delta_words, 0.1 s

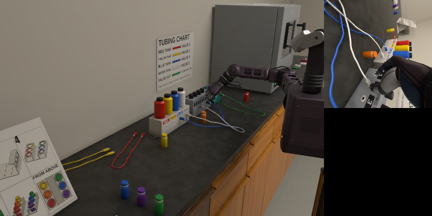R 267 551 1614, -35 82 46, -67 13 -73, 15, tips 13 20 104, 13 59 105, 5 36 62, -8 34 56, -18 33 50. Base. Camera 653, 0 35 94, 100 -1 0

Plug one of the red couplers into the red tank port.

R away 1 tipaway 0 close 13t501512497i501487497m500500499r500500499l500501499 B500501500
